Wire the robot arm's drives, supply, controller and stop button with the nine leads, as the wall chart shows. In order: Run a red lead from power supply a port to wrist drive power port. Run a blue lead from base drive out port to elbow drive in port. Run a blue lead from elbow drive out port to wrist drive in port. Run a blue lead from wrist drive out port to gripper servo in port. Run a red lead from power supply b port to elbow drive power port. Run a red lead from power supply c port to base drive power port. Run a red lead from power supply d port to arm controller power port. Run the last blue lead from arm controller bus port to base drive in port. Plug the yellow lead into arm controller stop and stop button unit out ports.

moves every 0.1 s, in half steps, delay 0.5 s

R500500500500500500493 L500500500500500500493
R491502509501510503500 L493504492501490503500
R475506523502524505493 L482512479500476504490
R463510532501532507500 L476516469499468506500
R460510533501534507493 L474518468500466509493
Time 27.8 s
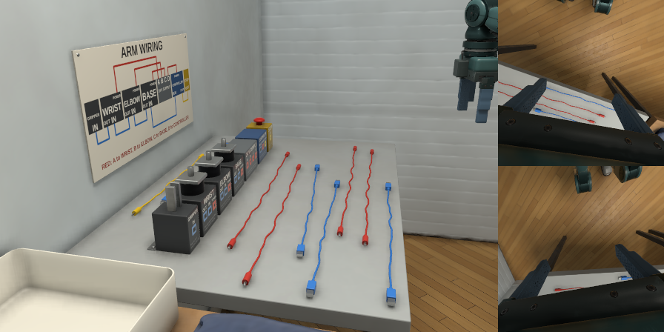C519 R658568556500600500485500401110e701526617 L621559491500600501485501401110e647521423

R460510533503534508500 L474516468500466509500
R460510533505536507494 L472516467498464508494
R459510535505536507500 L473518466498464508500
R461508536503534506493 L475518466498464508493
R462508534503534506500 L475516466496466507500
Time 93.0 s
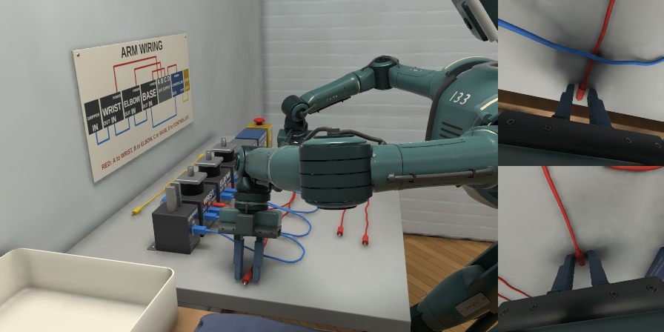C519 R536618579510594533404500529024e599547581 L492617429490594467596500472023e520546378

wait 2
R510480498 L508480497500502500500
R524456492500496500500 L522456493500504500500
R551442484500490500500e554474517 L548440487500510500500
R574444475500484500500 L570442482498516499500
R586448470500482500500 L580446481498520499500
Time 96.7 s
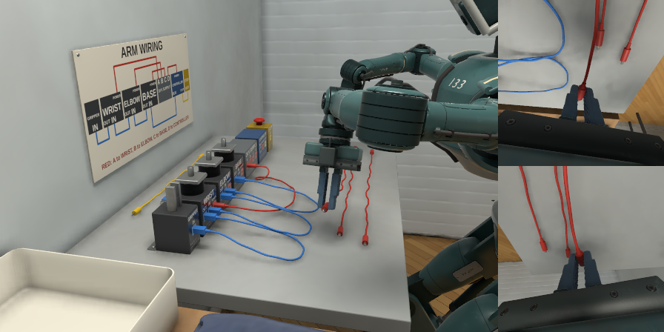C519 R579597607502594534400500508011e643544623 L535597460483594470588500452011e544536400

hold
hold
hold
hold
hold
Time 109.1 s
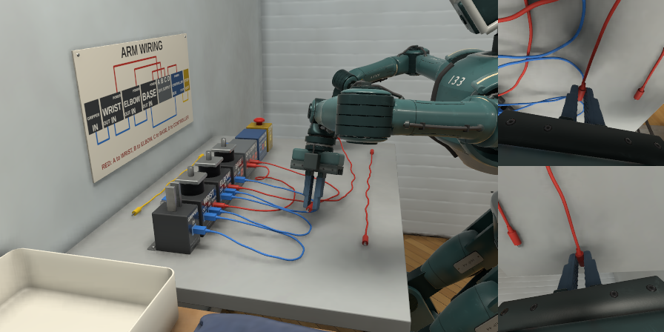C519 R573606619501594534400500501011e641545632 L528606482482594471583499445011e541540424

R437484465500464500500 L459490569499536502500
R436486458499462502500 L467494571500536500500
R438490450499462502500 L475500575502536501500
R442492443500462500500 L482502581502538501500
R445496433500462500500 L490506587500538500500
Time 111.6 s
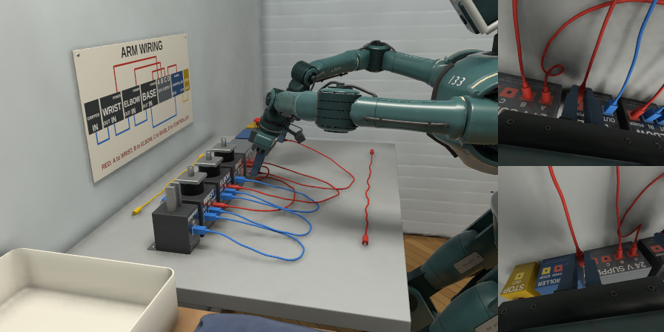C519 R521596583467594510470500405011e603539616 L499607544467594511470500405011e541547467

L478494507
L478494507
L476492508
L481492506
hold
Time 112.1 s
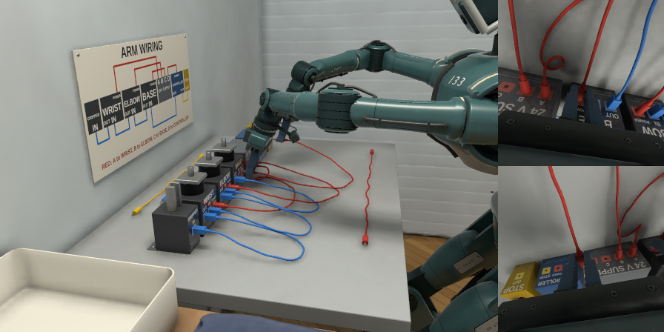C519 R521596582467594510470500405011e603539616 L496607545468594510470500405011e541548470

hold
hold
hold
L492496503
L500498500
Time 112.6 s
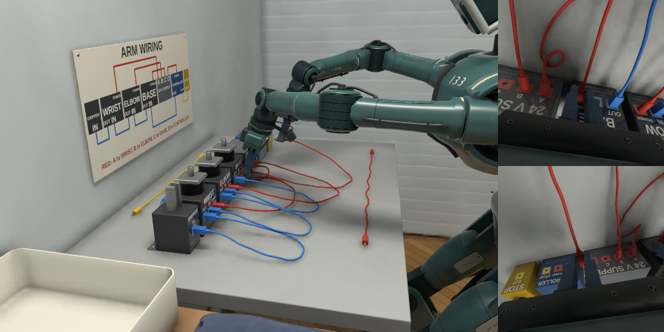C519 R521596582467594510470500405011e603539616 L494607545469595510470500405011e542549472

L503498499
hold
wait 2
R500498500
L502498501500500500510
L502498501500500500507
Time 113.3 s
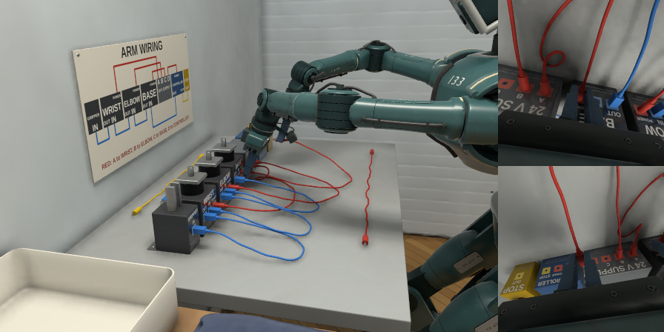C519 R521596583468594510470500405011e603539616 L494607545467594511470501405011e541548470

hold
L500498500
L501492498
L509472496
R496502495 L518456487500498500500
R482508486 L528454467500486500500
R470516475 L532462447500476500500
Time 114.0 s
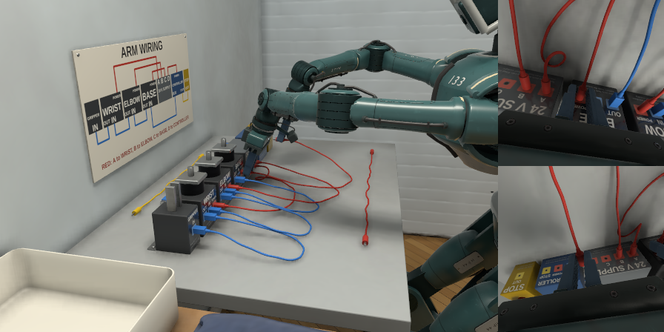C519 R521596583467594510470500405011e603539616 L495607545467594511470501405018e541548470

R462522469 L532470435500468500500
R460524468500498500500 L531474433498466499500
R464526474 L525482443498466499500
R470528480500500500500 L516488456501466498500
R478534486 L505494469501466498500
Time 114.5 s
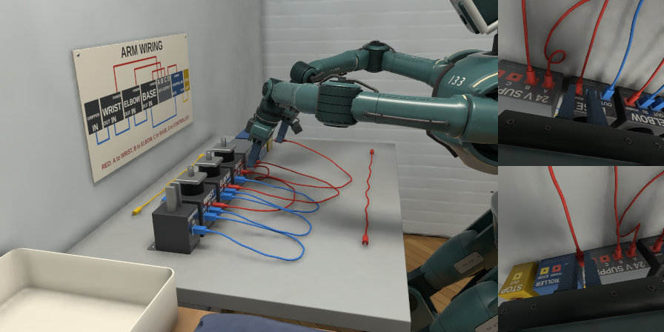C519 R519597581468594510470500405011e599540613 L499598541466593509476501403018e540541462

R484534492 L499498479498468499500
R492522498 L498502490498480499500
hold
hold
hold
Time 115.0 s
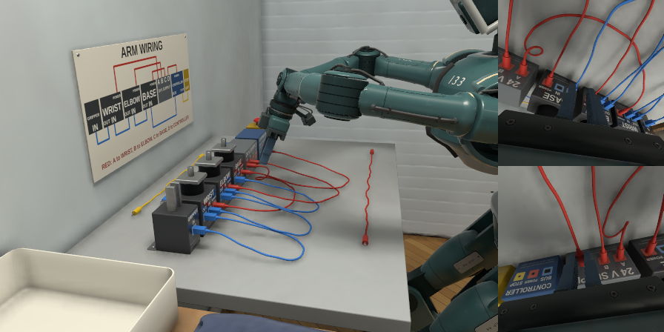C519 R509604574468594510470500404011e591544606 L505593526465594499507502400018e539537453

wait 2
R495500502
R489502503501500503500
R487502504
R487500504
R487498504
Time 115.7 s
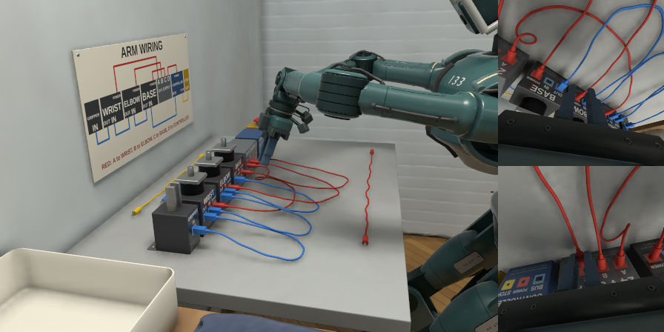C519 R508608573468594510470500404011e590545605 L505593524466594495518501402018e539537454

R485498503
R484496505
R481496506
R478494507
R476494508
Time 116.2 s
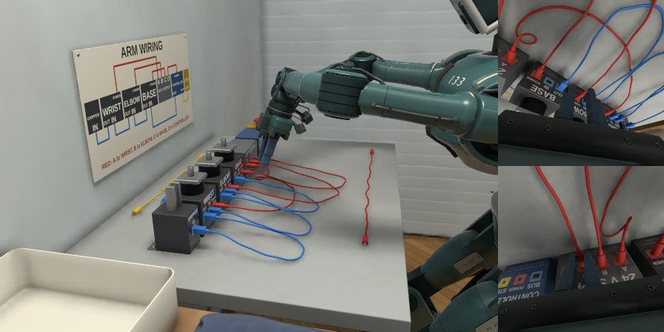C519 R505608574467594510471500404011e589546604 L505593524466594495518501402018e539537454

R481494506
hold
hold
R494498503
R503500499
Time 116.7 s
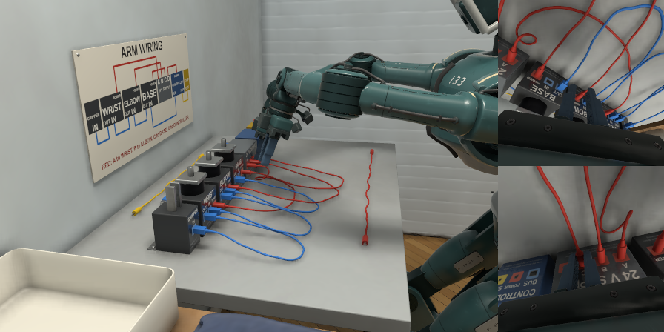C519 R503608575469595510471500404011e587546602 L505593524466594495518501402018e539537454

R505500498
hold
hold
R503500499498500499510 L513500484500492500500
R503498499499500497507 L527502466500486500500
R503494499501500498500 L533504459500482500500e501486469
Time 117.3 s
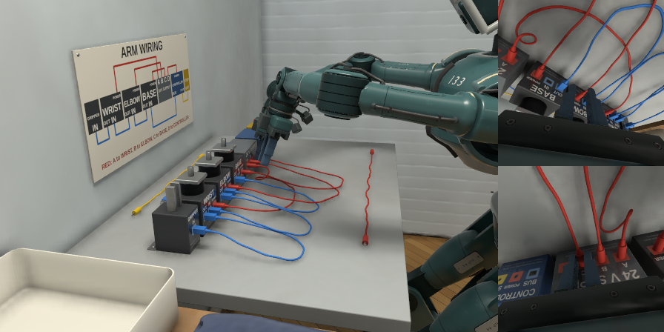C519 R503608575467594510470500404011e587546602 L505593524466594495518501402018e539537454

R505484498 L532504456500480500500e501488469
R522468500500504500500 L535504455500478500500
R541456503500512500500 L537506454500478500503
R561466516500524500500 L538504452498478499500
R576488528500532500500 L538504452498478499500
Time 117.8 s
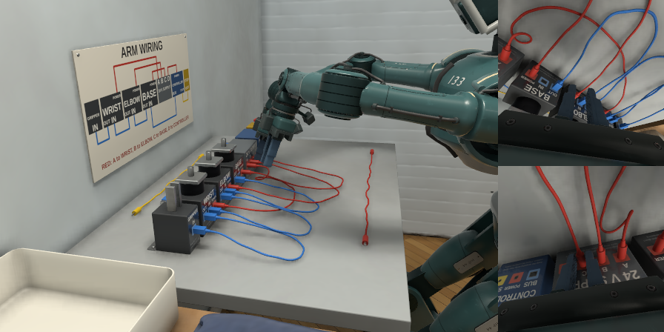C519 R503608575467594510470500405018e588546603 L508593521466594493523501403018e539536451

R582500534500538500500 L538506452498478499500
R583500535500538500503e548484538 L537506451500478500500
R584500533499538497500 L536504453500478500500
R584500533499540497500 L538504452498478499500
R583502535501540498500 L538504452499478497500
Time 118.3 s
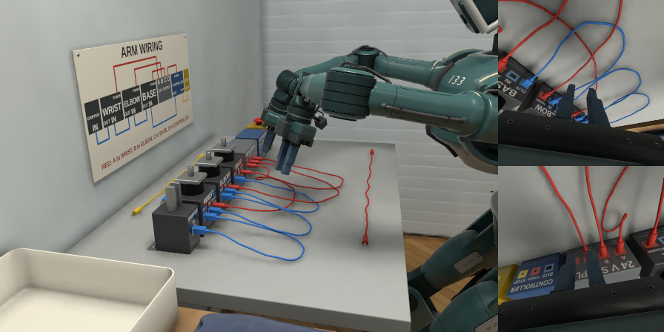C519 R511600576468594513462500408018e593541608 L517595508468594486542501409021e539535442

R582500534501538498500 L538506452501478498500
R583500532500538500500 L537506454500478500500
R584502533500540500500 L537506454498476499503
R584502533499540497500 L538504452498476499500e510496467
R585500531499538497500 L538504452500478500500e512496468
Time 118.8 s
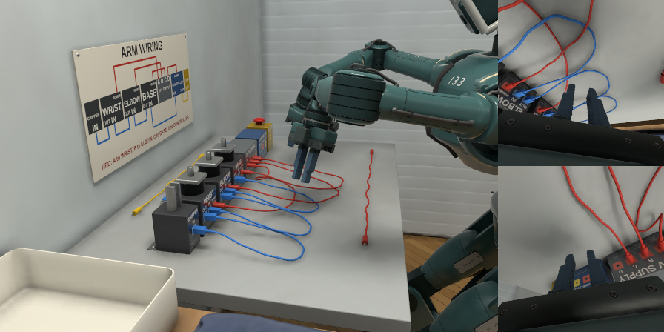C519 R536600585475594524430500429021e608538620 L528596494472594479561501421021e541535430

R585500531501538498500 L538504452500478500500e512500464
R584500533501538498503 L540506453501478498500e514502464
R583500532501538498500 L537506454499478497500e514504464
R584500530500538500500 L537506454498478499500
R584500530500540500500 L537512456500478500500
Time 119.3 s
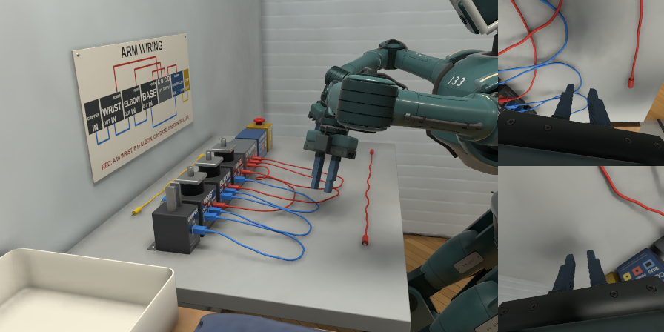C519 R556600593484594531411499455021e620539626 L537597483477594474575501434024e542535423

R584502530501540498500 L535516459500478500500
R578508527501538498500 L529522466498480499500
R573518525498536499500 L524524472498482499500
R561532521498534499500 L519526476500484500500
R545540517501530498500 L516526482500486500500
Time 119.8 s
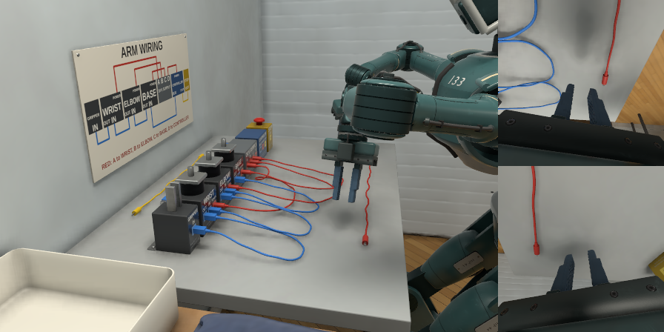C519 R579600601495594534401499488024e638542631 L547599470483594471587500450024e546536413

R525528508501518498500 L507518490500492500500
hold
hold
L500500500
R500502500 L500504500
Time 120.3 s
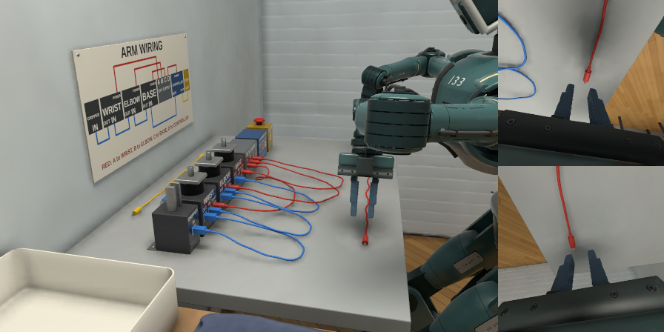C519 R599604607507594533403499522024e656548632 L555605461488594468594500467024e549540406

R500518500 L501518498
R500534500 L502534496
R500538500 L501538498
R500532500 L500534500
R500528500 L500530500
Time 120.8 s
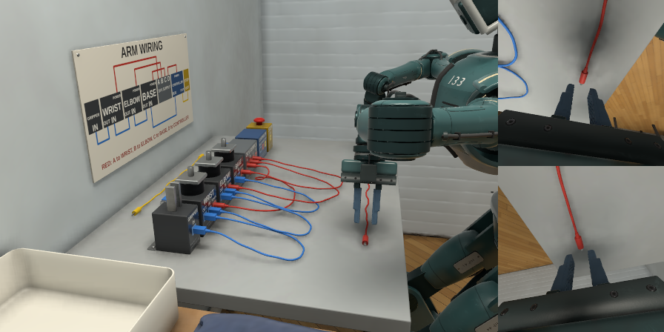C519 R602608608510594533405500530024e659549632 L556607460490594468595500470024e549541405

R500526500 L501526498
R500516500 L500516500
hold
hold
R500504500500502500476 L500504500501500498476
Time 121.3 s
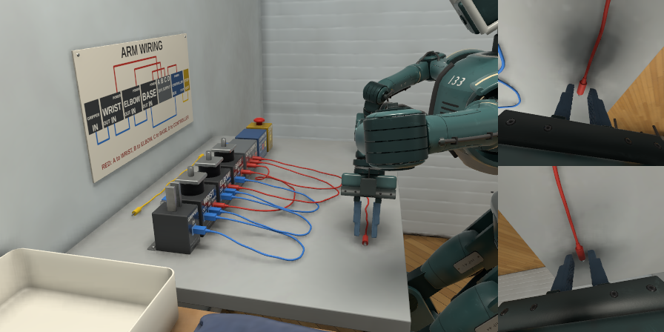C519 R602616609511594533405500530024e657551632 L556616460490594467595500470024e548546406

hold
hold
hold
hold
hold
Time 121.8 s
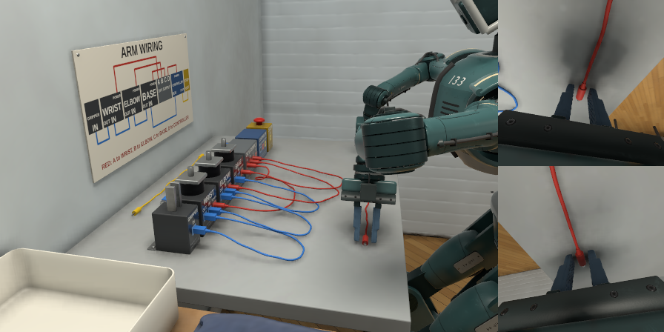C519 R602618609511594533405500531023e657551632 L556617459490594467595500470024e548547406

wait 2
R500480500 L503480499e502480501
R500454500 L503454499e506470497
R500426500 L501424503e510460489
R499412497 L501412503500498500500
R499418497 L501418503
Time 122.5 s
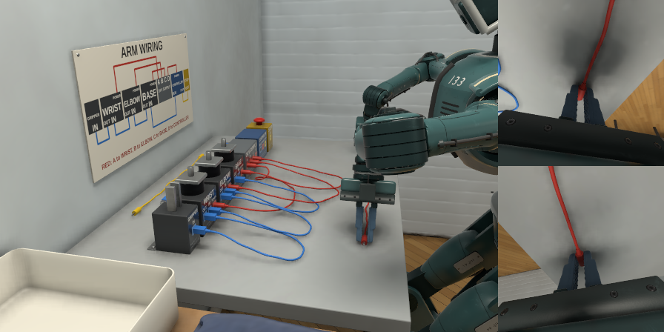C519 R602618608511594533405500531011e657551632 L555617460489594468595501470011e548547406

R501438498 L501438503
R500466500 L499464502
R500488500
hold
hold
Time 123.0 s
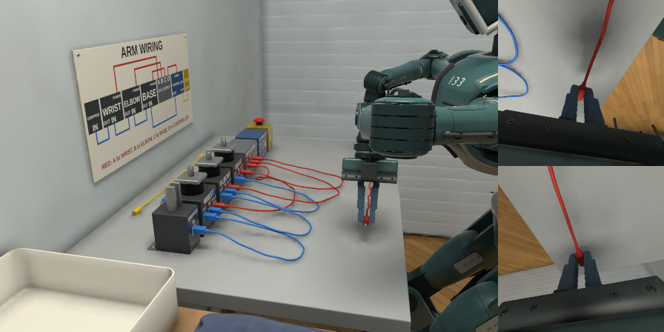C519 R602602608510594533405499531011e659549632 L556601460490594468596500471011e551537404

hold
hold
hold
hold
B501499500
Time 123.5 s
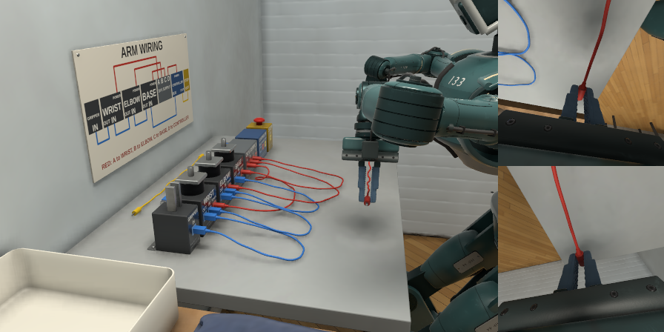C519 R602595608511594533405500531011e658548632 L556595460490594468596500471011e551535404

B504495500
L500500500 B511488500
B519480499
B525473499
B529469499
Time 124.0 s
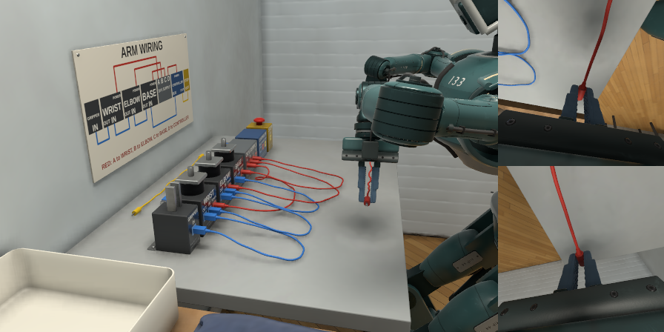C519 R602595608511594533405500531011e658548632 L556595460490594468596500471011e551535404

B531468499
B530469499
B527471499
B523476499
B517483500
